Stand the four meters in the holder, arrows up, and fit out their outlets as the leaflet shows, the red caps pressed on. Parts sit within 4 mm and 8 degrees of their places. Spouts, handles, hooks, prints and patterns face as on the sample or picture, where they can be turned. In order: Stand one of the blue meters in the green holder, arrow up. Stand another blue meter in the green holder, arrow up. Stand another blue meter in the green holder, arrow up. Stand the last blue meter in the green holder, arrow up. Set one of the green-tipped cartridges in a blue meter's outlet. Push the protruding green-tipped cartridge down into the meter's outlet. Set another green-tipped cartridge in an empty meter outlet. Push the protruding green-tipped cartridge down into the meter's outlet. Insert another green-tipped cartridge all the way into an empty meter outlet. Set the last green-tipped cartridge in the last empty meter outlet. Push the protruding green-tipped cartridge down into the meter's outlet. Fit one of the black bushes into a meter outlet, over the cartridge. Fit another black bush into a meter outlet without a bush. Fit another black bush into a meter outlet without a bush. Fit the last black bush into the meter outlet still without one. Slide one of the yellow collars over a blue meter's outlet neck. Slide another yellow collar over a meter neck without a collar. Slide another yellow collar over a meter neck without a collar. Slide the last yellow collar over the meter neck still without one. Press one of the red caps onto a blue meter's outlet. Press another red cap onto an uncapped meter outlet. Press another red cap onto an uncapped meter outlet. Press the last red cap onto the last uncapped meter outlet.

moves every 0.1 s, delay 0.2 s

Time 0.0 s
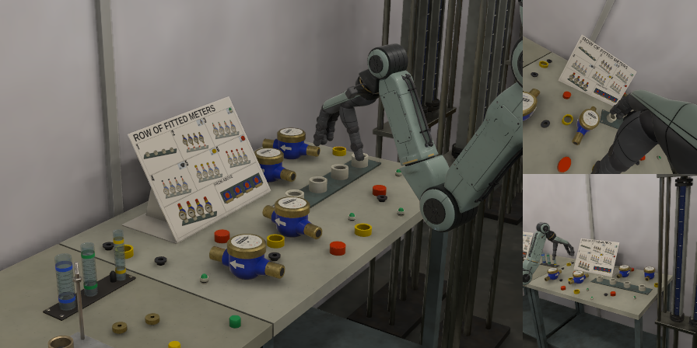C521 R549668720500600500438500578115t519487648i527625649m505626650r484626645e604681662

hold
R494503496501503499500t500503501i500496501m500496500r500496500
R485509490502507498500t500505501i500495501m500495500r500495500
R475515484502510496500i500495500m500495500r500495500
R466519479503514495500t500505500i500497500m500495500r500496500
R462521476503516494500t500505501m500499500
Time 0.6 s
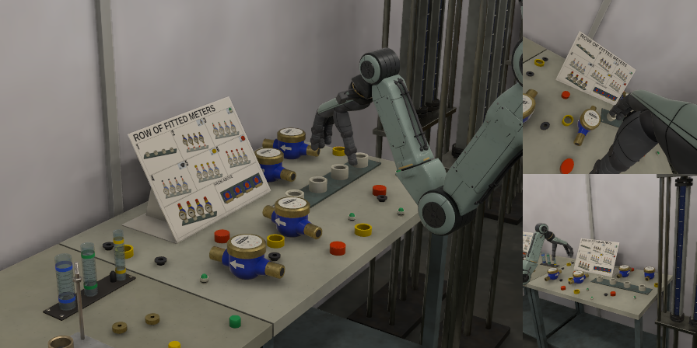C521 R545671717502600502444500583111t520491649i527620650m505622650r484622645e603682659

R462521476503516494500t500513502i500494501m500497500
R463521477503516494500t500499500i500499500m500499500
R463521477503516494500t500496499
R463520478502515494500
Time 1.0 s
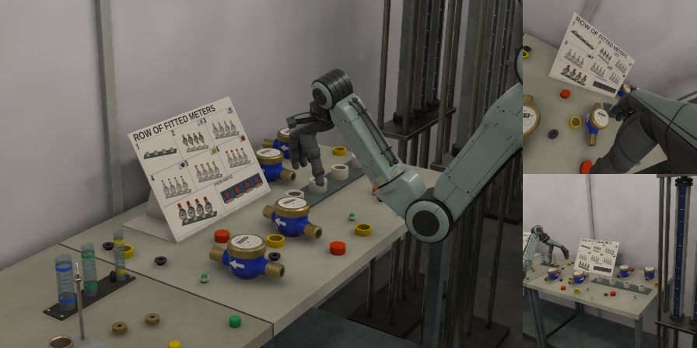C521 R529681707513599504466501594097t520501650i527615651m505618650r484619645e594681650

R465520479501514494500
R467519481501514495500
R471517483500513496500
R473516484500511496500
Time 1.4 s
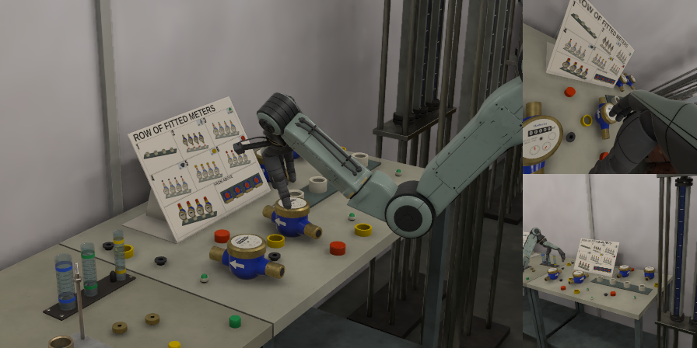C521 R514690697523597503489500599104t519494649i527617650m505618650r484619645e581676644

R475515485500510496500
R478515487499509497500
R479515488499508497500
R482515490500508498500
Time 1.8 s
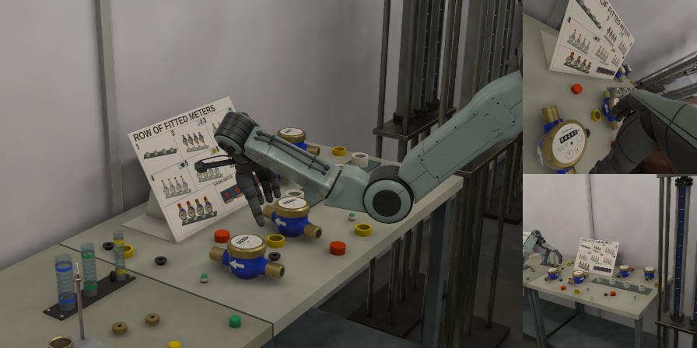C521 R502697690530595498507500600104t519494649i527617650m505618650r484619645e568666642

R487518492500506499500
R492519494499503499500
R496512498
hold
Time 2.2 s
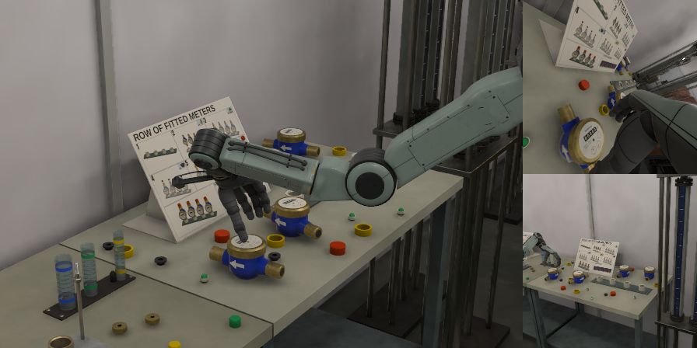C521 R495705686534594494518500598104t519494649i527617650m505618650r484619645e559656641

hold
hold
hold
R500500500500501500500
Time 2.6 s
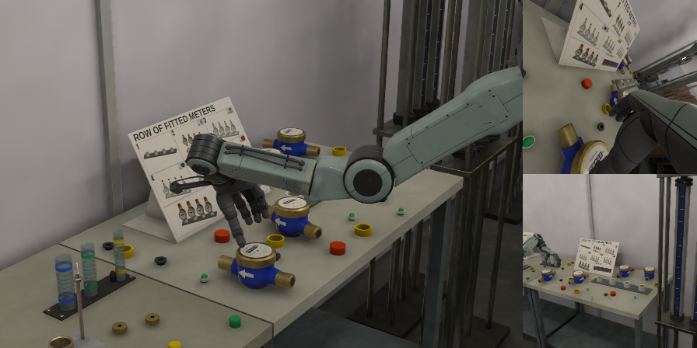C521 R494707686534594494518500598104t519494649i527617650m505618650r484619645e558655641

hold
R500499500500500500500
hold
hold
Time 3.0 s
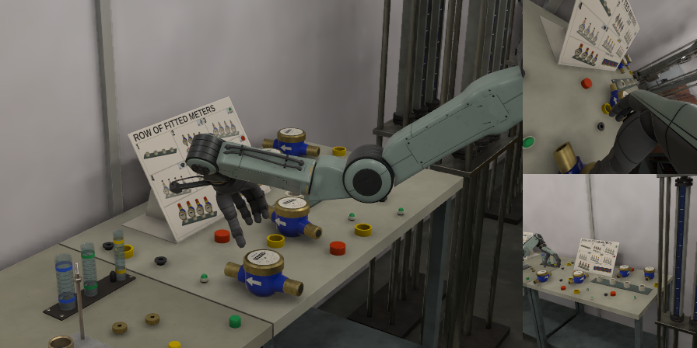C521 R494707686534594493519500598104t519494649i527617650m505618650r484619645e558655641

R498497493500496501500
R496492484500491502500
R494488477501488503500
R492486472501485504500
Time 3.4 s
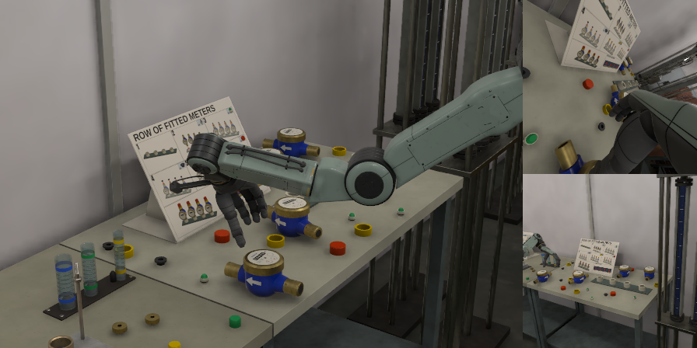C521 R494705684533594495514500599104t519494649i527617650m505618650r484619645e558656640

R491486471500484505500
R491486471499484505500
R491486471499484504500
R492486471499484504500
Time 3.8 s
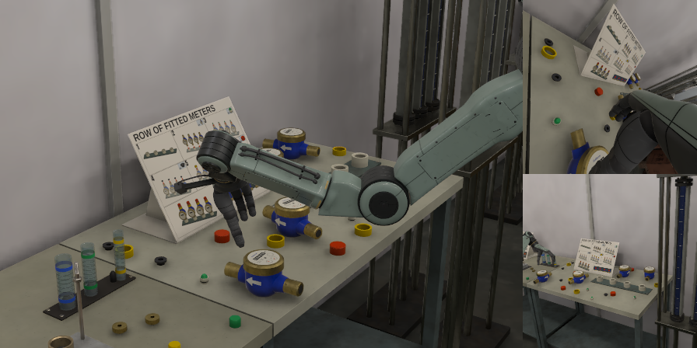C521 R490699671526596503491500600104t519494649i527617650m505618650r484619645e564663633

R492485472499484504500
R492486473499485504500
R493489478498488503500
R496493485498492502500
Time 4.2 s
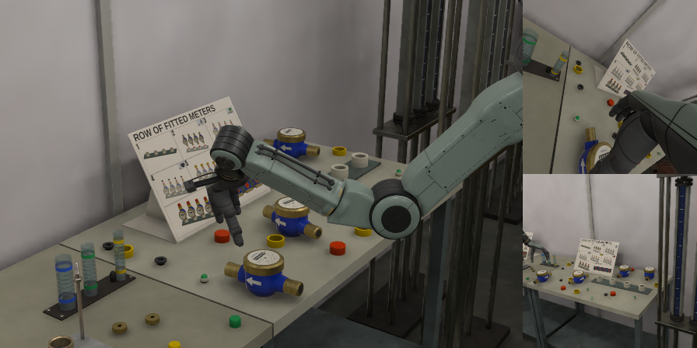C521 R486693659519598507466499594104t519494649i527617650m505618650r484619645e568668627

R498496493499496501500
R499499498
hold
hold
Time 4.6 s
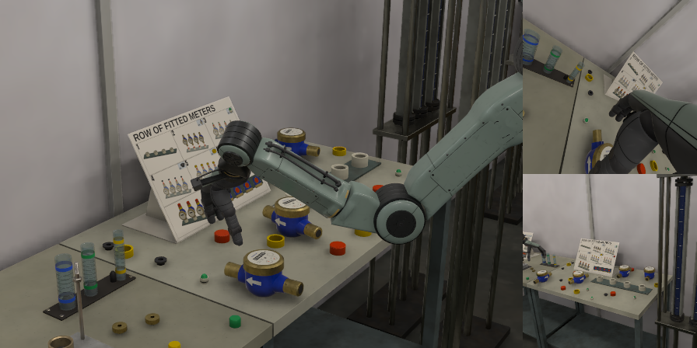C521 R484690653516598508456500590104t519494649i527617650m505618650r484619645e570669624

hold
B498500495
B495500487
B492500477
B488500469
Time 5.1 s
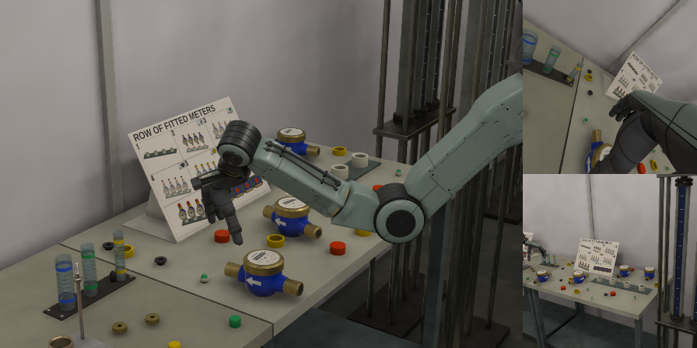C521 R484690655516598507457500590104t519494649i527617650m505618650r484619645e570669624

R501500501 B485501461
R501500501 B483501454
B481501449
B478501444
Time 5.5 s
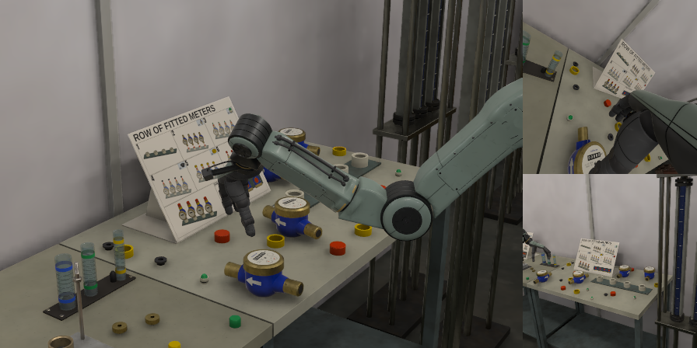C521 R494690667517598506467500594104t519494649i527617650m505618650r484619645e575669628

R501499500 B477501440
B476501438
B476501436
B476502436
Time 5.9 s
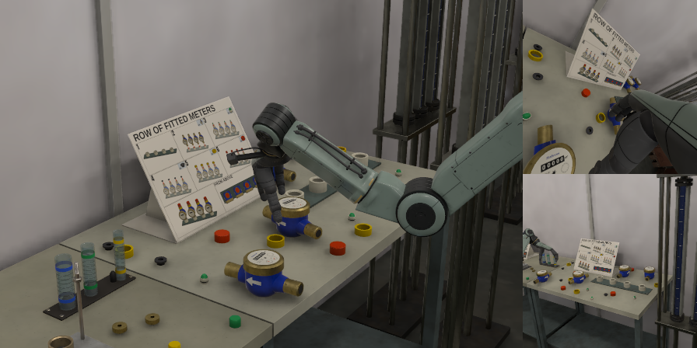C521 R512690686517598503484500599104t519494649i527617650m505618650r484619645e584669633

B477502438
B478501444
B480501449
B482501452
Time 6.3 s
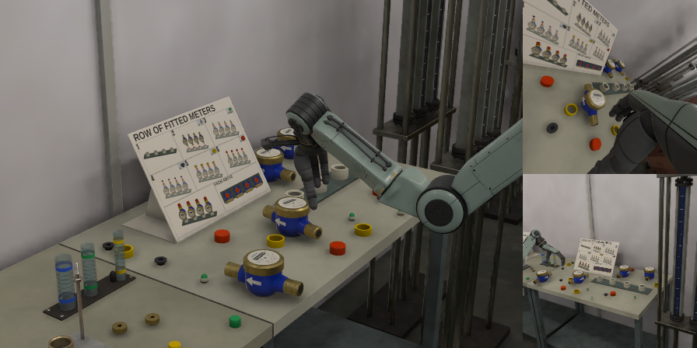C521 R536690703517598499504500600104t519494649i527617650m505618650r484619645e596669636

B484501458
B487501466
R499500500 B490501474
B493500483
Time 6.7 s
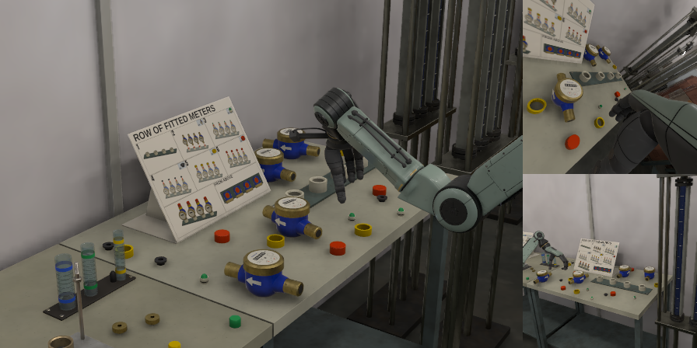C521 R554690711517598497518500598104t519494649i527617650m505618650r484619645e605669637

R498501499 B497500492
B502500498
B507500500
B512500500
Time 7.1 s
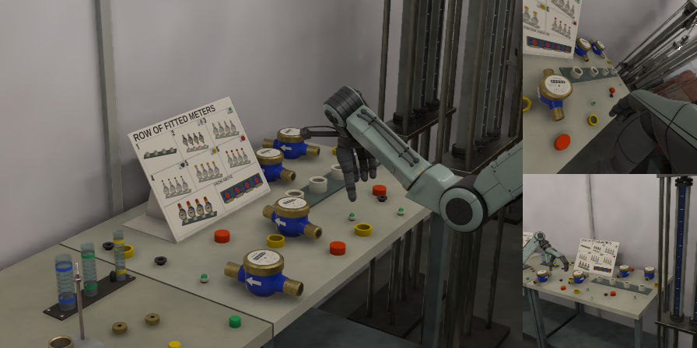C521 R559690713517598496522500597104t519494649i527617650m505618650r484619645e608669636

B517500500
B523500500
B529500499
B533500499
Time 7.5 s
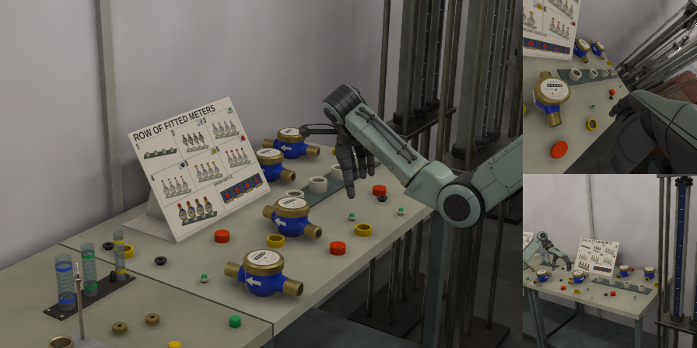C521 R559690719517598496522500598104t519494649i527617650m505618650r484619645e608669641

B538500499
B543500500
B547500500
B550500500
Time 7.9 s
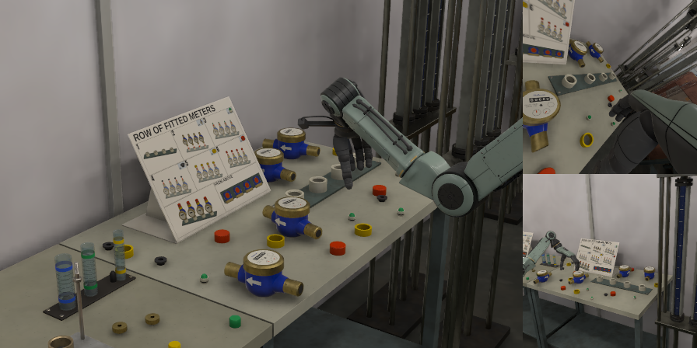C521 R559690734517598496522500597104t519494649i527617650m505618650r484619645e608669656

B553500500
B556500500
B559500500
B562500500
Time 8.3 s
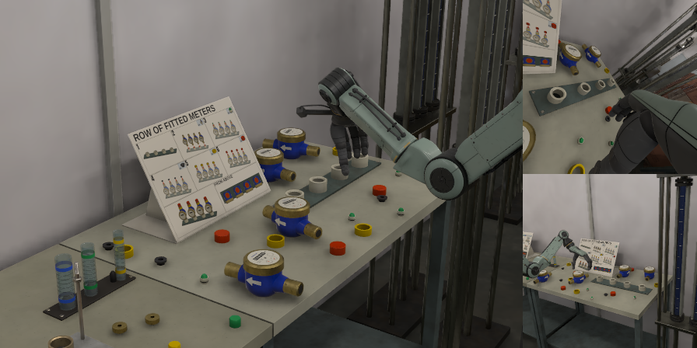C521 R559690757517598496522500598104t519494649i527617650m505618650r484619645e608669678

B563500501
B564500501
B564500500
B564500500
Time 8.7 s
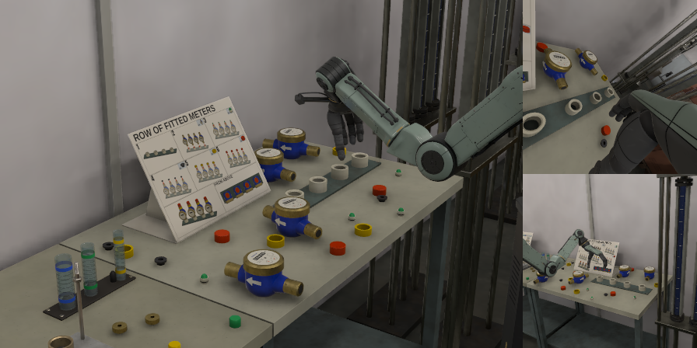C521 R559690785517598496522500598104t519494649i527617650m505618650r484619645e609669705

B563500501
B562500501
B561500500
B559500500
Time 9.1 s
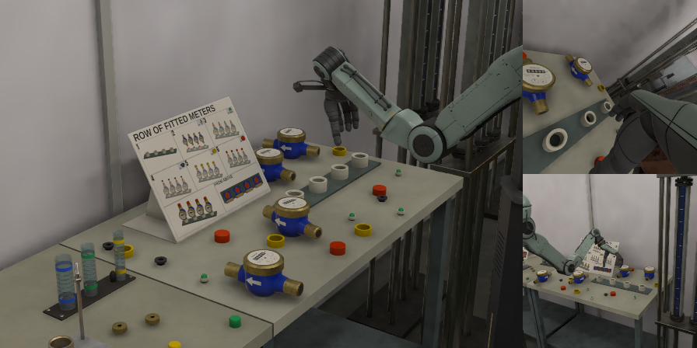C521 R559690814517598496522500598104t519494649i527617650m505618650r484619645e609669734

B556500500
B553500500
B551500500
B547500501
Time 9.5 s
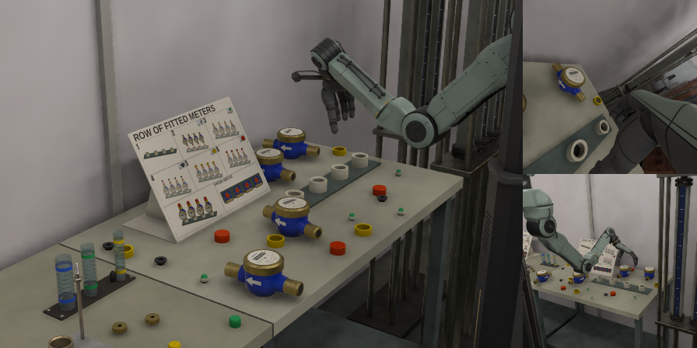C521 R559690840517598496522500598104t519494649i527617650m505618650r484619645e609669761

B543500501
B538500500
B533500500
B528500500
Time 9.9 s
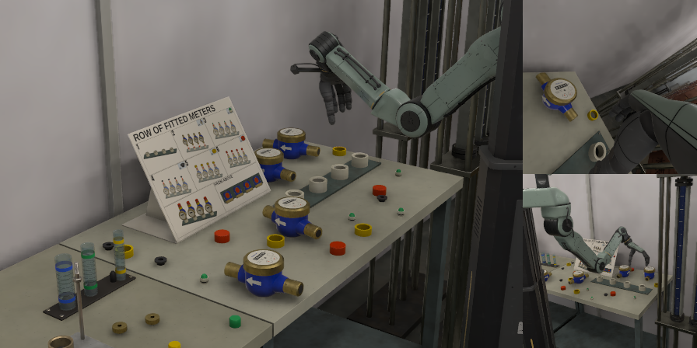C521 R559690860517598496522500598104t519494649i527617650m505618650r484619645e608669782

B523500500
B518500500
B512500500
B507500500
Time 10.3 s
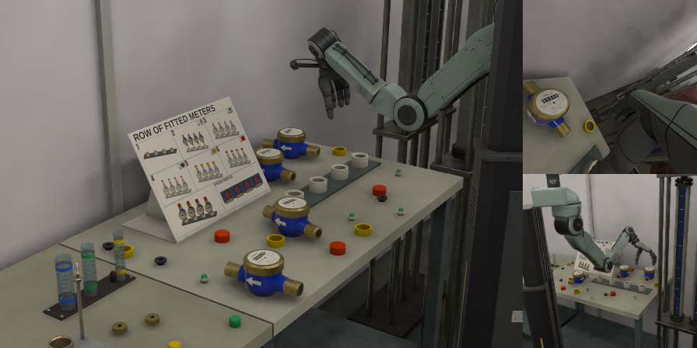C521 R559690872517598496522500598104t519494649i527617650m505618650r484619645e608669795

B502500502
B500500509
B499500520
B500500531
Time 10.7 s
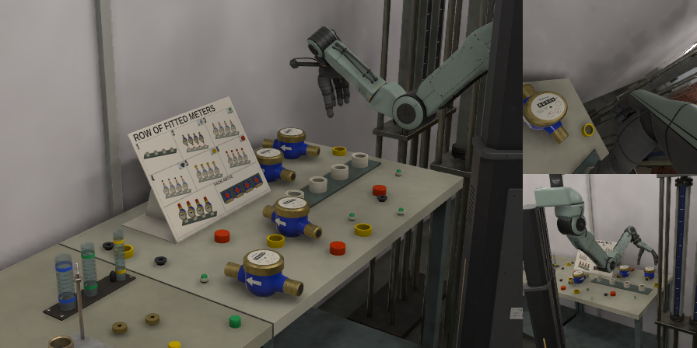C521 R559690874517598496522500598104t519494649i527617650m505618650r484619645e608669799

R499500500 B500500539
B500500547
R499499499 B500500553
B500500557
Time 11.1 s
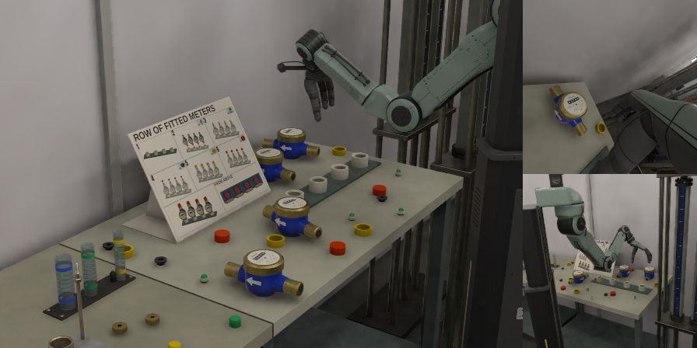C521 R545690863517598498511500599104t519494649i527617650m505618650r484619645e603669794

R500500499 B500500560
B500500562
B500500561
B500500559
